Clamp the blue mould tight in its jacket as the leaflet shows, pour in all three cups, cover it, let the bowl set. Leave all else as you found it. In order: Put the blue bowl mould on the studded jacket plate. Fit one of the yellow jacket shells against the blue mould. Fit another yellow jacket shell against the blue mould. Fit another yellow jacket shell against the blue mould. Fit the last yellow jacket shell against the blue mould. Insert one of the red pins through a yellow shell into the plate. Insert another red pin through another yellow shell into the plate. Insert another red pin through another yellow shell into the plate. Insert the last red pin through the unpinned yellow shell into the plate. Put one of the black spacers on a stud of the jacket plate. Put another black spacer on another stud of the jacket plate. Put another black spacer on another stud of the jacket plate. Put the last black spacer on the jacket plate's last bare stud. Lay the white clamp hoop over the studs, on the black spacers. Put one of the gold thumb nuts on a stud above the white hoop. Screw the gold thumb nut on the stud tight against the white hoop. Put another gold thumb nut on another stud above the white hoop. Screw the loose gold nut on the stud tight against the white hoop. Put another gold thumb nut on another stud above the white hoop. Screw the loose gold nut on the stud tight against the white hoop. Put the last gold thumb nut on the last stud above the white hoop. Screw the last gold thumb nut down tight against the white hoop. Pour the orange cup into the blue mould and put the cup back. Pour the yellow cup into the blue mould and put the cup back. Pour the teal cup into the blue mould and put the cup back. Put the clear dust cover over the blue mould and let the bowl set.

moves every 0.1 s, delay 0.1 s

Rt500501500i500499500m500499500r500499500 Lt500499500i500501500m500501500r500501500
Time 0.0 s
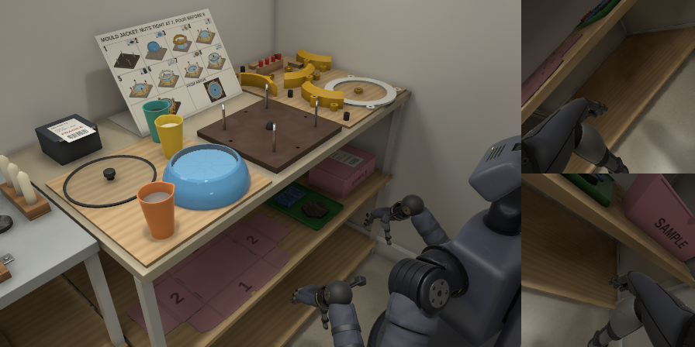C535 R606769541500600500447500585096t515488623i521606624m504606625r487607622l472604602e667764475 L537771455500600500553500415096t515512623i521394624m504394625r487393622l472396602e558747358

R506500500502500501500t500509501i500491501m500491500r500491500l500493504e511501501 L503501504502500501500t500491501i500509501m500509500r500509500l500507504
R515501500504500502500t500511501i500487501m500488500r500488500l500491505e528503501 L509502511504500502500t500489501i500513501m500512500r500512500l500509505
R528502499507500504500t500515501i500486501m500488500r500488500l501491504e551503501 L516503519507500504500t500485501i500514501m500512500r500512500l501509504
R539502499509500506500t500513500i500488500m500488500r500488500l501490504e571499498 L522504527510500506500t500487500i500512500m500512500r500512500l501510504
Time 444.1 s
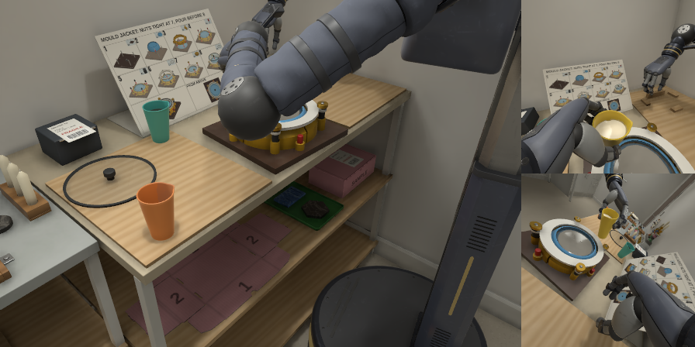C535 R505608584500600500439500421041t514519624i524574625m506575625r490540566l479539560e592555583 L489599514528580552572518433047t515482624i521420625m504420625r487424621l473424609e493570392

hold
hold
L500498500498500507500
L501497500496500513500
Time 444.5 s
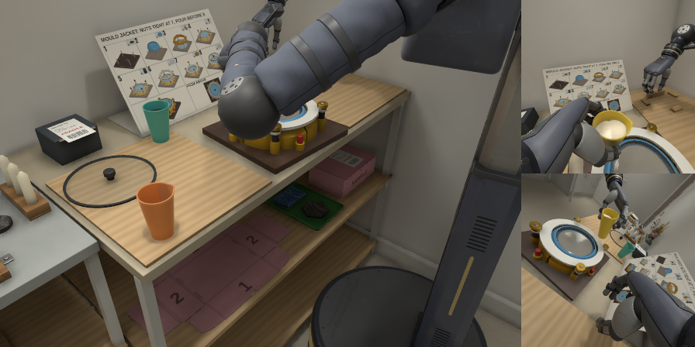C535 R505608584500600500439500421041t514519624i524574625m506575625r490540566l479539560e592555583 L489599514528580552572518433047t515482624i521420625m504420625r487424621l473424609e493570392

L502497500496500516500
L501498500496500516500
L501499499496500516500
L502500500497500516500
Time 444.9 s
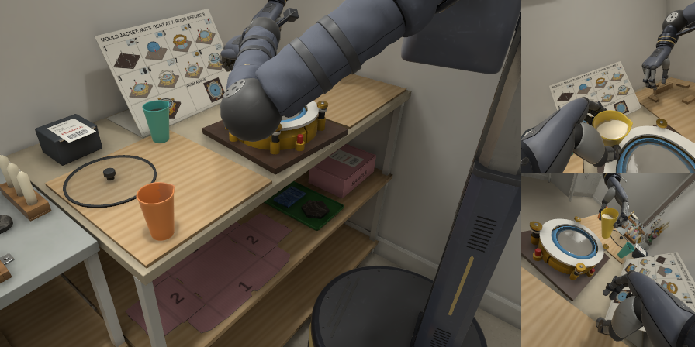C535 R505608584500600500439500421041t514519624i524574625m506575625r490540566l479539560e591555583 L489599514507588547566531432047t515482624i521420625m504420625r487424621l473424609e494571394

L503501500497500515500
L503501500496500515500
L503502500496500516500
L504503501496500516500
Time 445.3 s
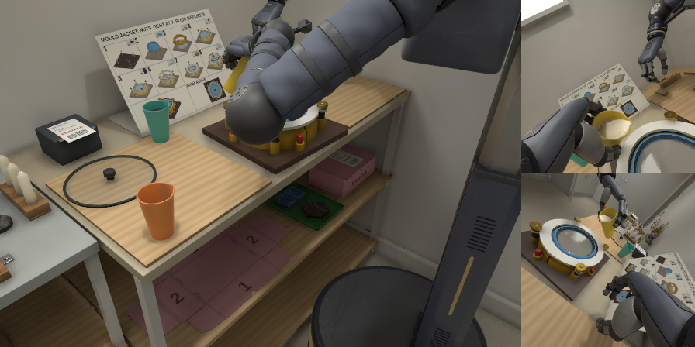C535 R505608584500600500439500421041t514519624i524574625m506575625r490540566l479539560e591555583 L489600514487590542558541430047t515482624i521420625m504420625r487424621l473424609e495574396

L504504501496500516500
L505504501496500516500e503506507
L505505501496500516500e503506507
L505506501496500515500
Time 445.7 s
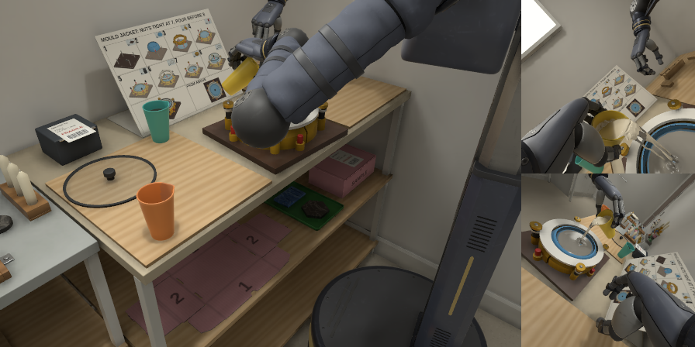C535 R505608584500600500439500421041t514519624i524574625m506575625r490540566l479539560e591555583 L490602514465586537547550427047t516482624i521420625m504421626r487425621l473424609e497578400

L506508501496500515500
L506508501496500516500
L506508501496500516500
L506509501496500516500
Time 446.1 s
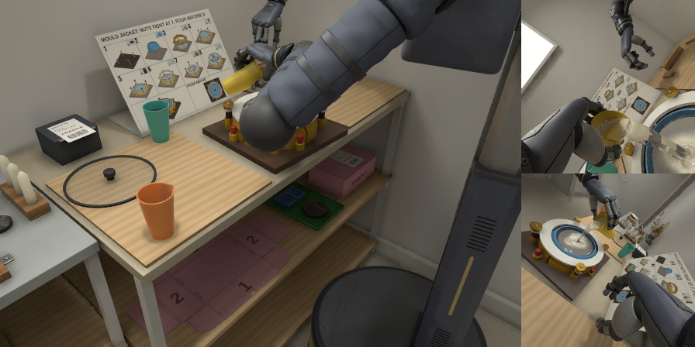C535 R505608584500600500439500421041t514519624i524574625m506575625r490540566l479539560e592555583 L491605515446578532534555424047t516482624i521420625m504421625r487425621l473424609e500582403

L507509501497501516500
L507509501497500516500
L508506501496500515500e505505509
L508503502496500515500
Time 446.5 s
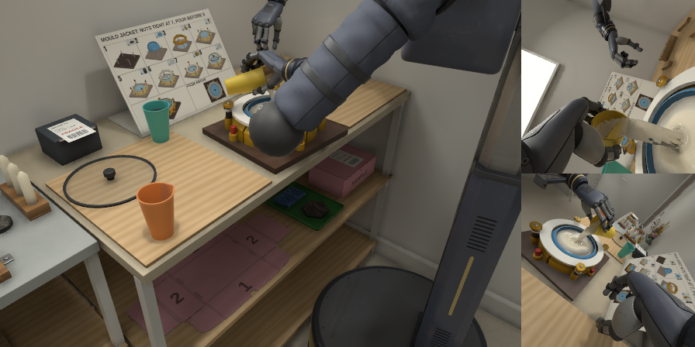C535 R505608584500600500439500421041t514519624i524574625m506575625r490540566l479539560e592555583 L493609515431566529522558421047t516482624i521420625m504421625r487425621l473424609e504586405

L507500501496500516500
L508499501496500516500
L507498501496500516500
L507499502496500515500
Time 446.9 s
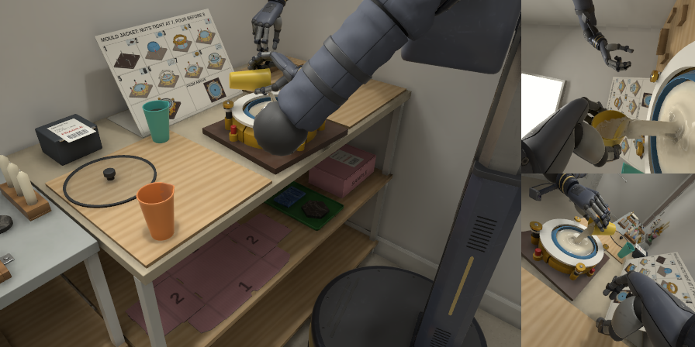C535 R505608584500600500439500421041t514519624i524574625m506575625r490540566l479539560e592555583 L496608516415547525507556418047t516482624i521420625m504421625r487425621l473424609e506587409

L506500501497500511500
L504500501498500507500
L502500500499500505500
L501500500
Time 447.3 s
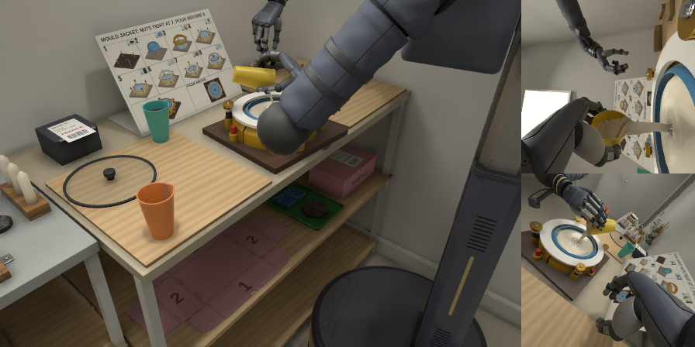C535 R505608584500600500439500421041t514519624i524574625m506575625r490540566l479539560e591555583 L498608516409534524498553415047t516482624i521420625m504421625r487425621l473424609e507589412

L501500500500500502500
L501499500499500502500
L501500500
L501500500500500501500
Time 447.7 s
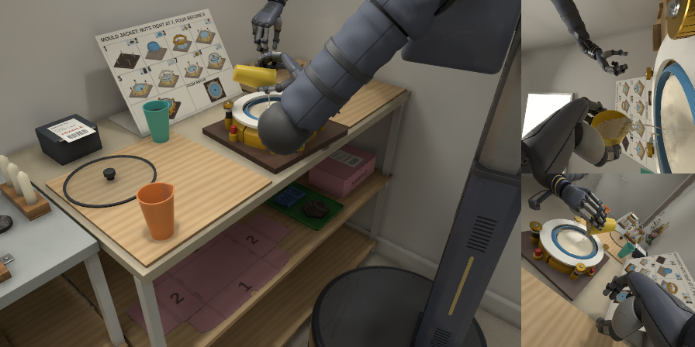C535 R505608584500600500439500421041t514519624i524574625m506575625r490540566l479539560e591555583 L498607516408532523497552415047t516482624i521420625m504421625r487425621l473424609e508589412

L501500500500500502500e498498503
L501500500499500502500
L500500500499500502500
L500500500
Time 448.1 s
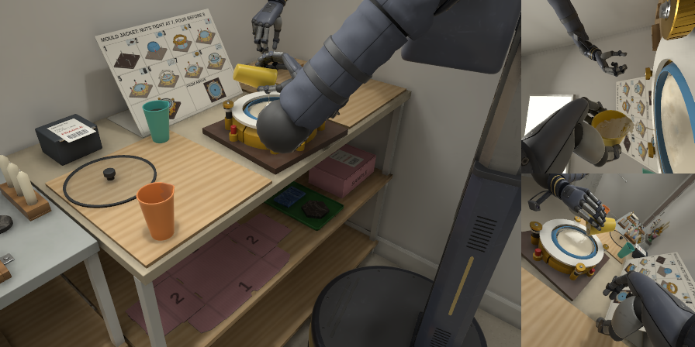C535 R505608584500600500439500421041t514519624i524574625m506575625r490540566l479539560e591555583 L499607517407529523495552415047t516482624i521420625m504421625r487425621l473424609e507589413

L501499500500500501500
hold
hold
hold
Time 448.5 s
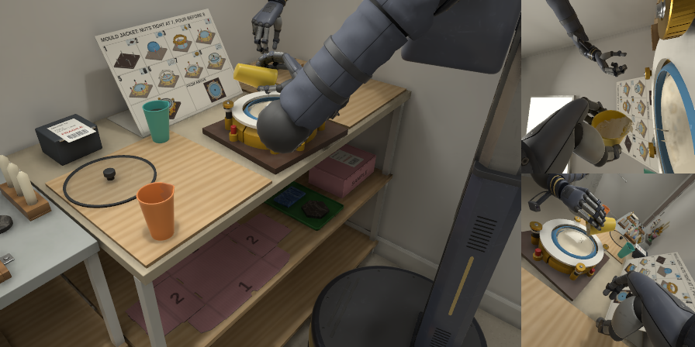C535 R505608584500600500439500421041t514519624i524574625m506575625r490540566l479539560e591555583 L499607517407528523495552414047t516482624i521420625m504421625r487425621l473424609e507589413

hold
hold
hold
hold
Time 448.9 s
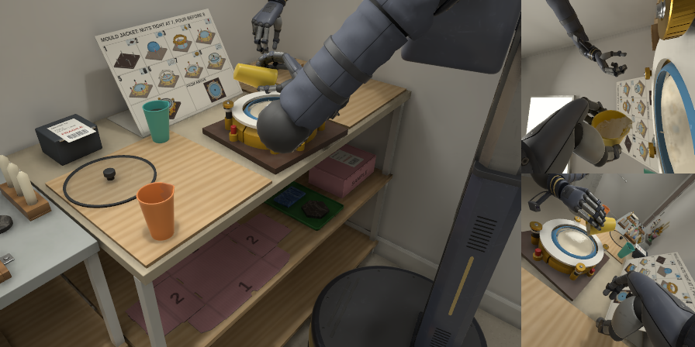C535 R505608584500600500439500421041t514519624i524574625m506575625r490540566l479539560e591555583 L499607517407528523495552414047t516482624i521420625m504421625r487425621l473424609e507589413

hold
hold
hold
hold
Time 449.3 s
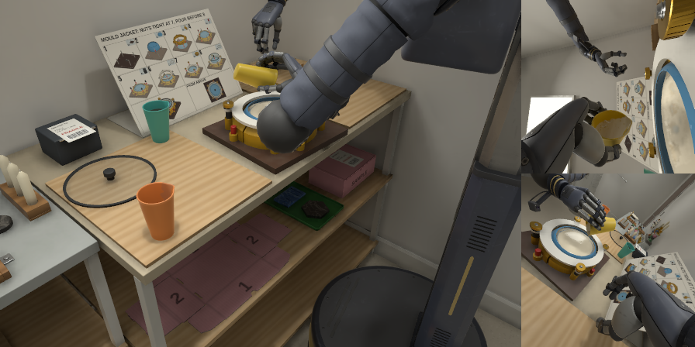C535 R505608584500600500439500421041t514519624i524574625m506575625r490540566l479539560e591555583 L499607517407528523495552414047t516482624i521420625m504421625r487425621l473424609e507589413

hold
hold
hold
hold
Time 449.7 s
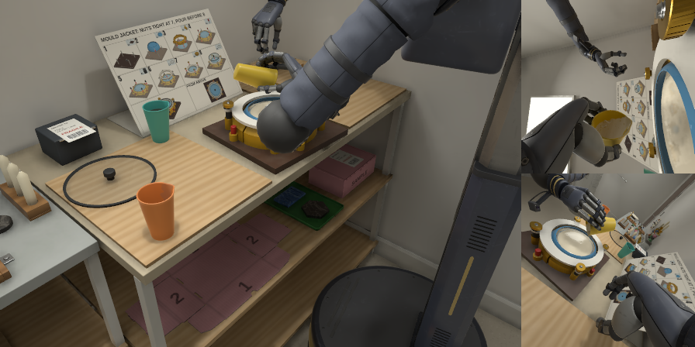C535 R505608584500600500439500421041t514519624i524574625m506575625r490540566l479539560e591555583 L499607517407528523495552414047t516482624i521420625m504421625r487425621l473424609e507589413

L498500499501500496500i500507500m500506499
L496500499502500492500t500487498
L494500498503500487500t500488498m500505499
L492500498504500484500i500506499
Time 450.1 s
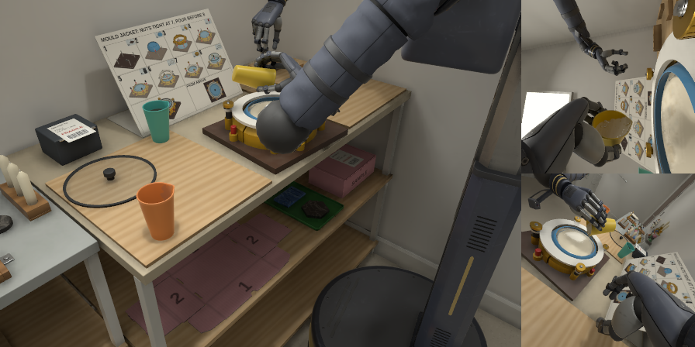C535 R505608584500600500439500421041t514519624i524574625m506575625r490540566l479539560e591555583 L498608516410536524499553416046t516482624i521420626m504421626r487425621l473424609e507588412

L492501498505500482500
L492501498505500482500t499489498
L492500497505500482500
L492497497504500482500e492492491
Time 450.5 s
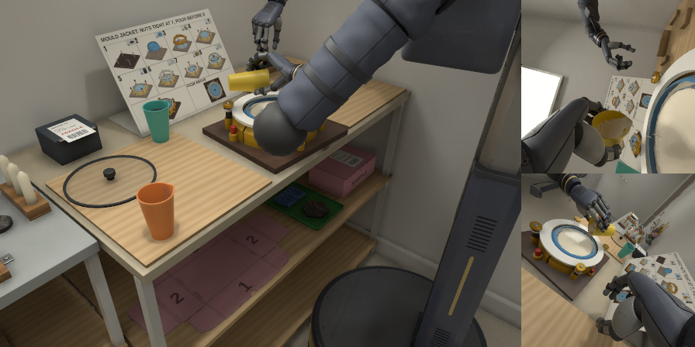C535 R505608584500600500439500421041t514519624i524574625m506575625r490540566l479539560e591555583 L495609516422557527514557419047t516482624i521420625m504421625r487425621l473424609e506587408

L492493498504500482500i500505500e490490492
L493490499504500483500
L496492499503500490500
L499497499501500497500
